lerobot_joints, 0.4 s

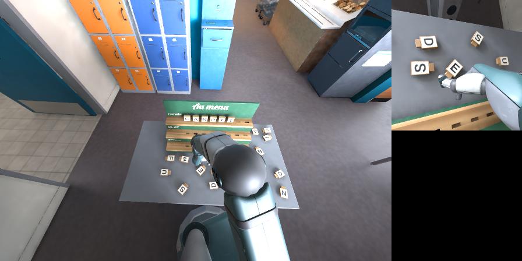R joints -88 48 100 31 -114, 111 493 52, 56 22 -80, -74 -30 -60, 0, tips 64 50 110, 21 42 64, 5 41 112. Torso joints 710. Base. Head 70 58. Camera -36 238 828, 18 50 -84, 94 -34 0
{"j1.pos": -88.4, "j2.pos": 48.5, "j3.pos": 100.2, "j4.pos": 31.5, "j5.pos": -113.6, "grip.pos": 0, "thumb_x.pos": 64.2, "thumb_y.pos": 49.8, "thumb_z.pos": 110.1, "index_x.pos": 20.9, "index_y.pos": 41.6, "index_z.pos": 63.8, "middle_x.pos": 4.7, "middle_y.pos": 41.3, "middle_z.pos": 111.8, "t1.pos": 710.3, "forward.pos": 0.0, "left.pos": 0.0, "turn_left.pos": 0.0, "pan.pos": 69.9, "tilt.pos": 57.6}

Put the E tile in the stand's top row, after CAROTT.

{"j1.pos": -92.5, "j2.pos": 47.9, "j3.pos": 105.6, "j4.pos": 26.7, "j5.pos": -109.9, "grip.pos": 0, "thumb_x.pos": 64.5, "thumb_y.pos": 49.4, "thumb_z.pos": 110.1, "index_x.pos": 20.9, "index_y.pos": 41.6, "index_z.pos": 63.9, "middle_x.pos": 4.7, "middle_y.pos": 41.2, "middle_z.pos": 111.7, "t1.pos": 710.2, "forward.pos": 0.0, "left.pos": 0.0, "turn_left.pos": 0.0, "pan.pos": 69.8, "tilt.pos": 57.6}
